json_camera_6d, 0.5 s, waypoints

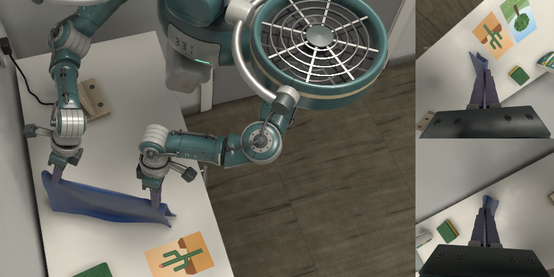R -369 91 1412, -33 54 77, 25 -74 63, 4. L -123 150 1383, -6 63 78, -25 74 -62, 4. Camera 1439, 2 -50 -87
{"right": {"position": [-0.369, 0.091, 1.412], "rotation": [-0.912, -0.395, -0.108, 0.246, -0.740, 0.626], "gripper": 0.004}, "left": {"position": [-0.123, 0.150, 1.383], "rotation": [0.967, 0.228, -0.113, -0.248, 0.745, -0.619], "gripper": 0.004}}

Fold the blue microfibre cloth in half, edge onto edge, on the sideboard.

{"right": {"position": [-0.363, 0.080, 1.412], "rotation": [-0.809, -0.588, 0.006, 0.460, -0.626, 0.629], "gripper": 0.000}, "left": {"position": [-0.140, 0.187, 1.354], "rotation": [0.879, 0.422, -0.222, -0.460, 0.629, -0.627], "gripper": 0.000}}
